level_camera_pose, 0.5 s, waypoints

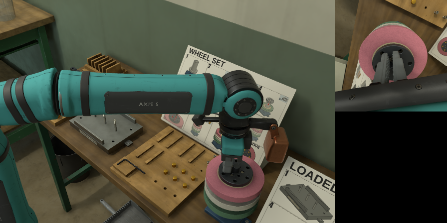R 152 634 572, 0 100 0, 12 0 99, 8. Base. Camera 1644, 0 62 78, 100 0 0
R538659393500600500512500599008 B500500500

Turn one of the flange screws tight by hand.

R538659394500600500569500573000
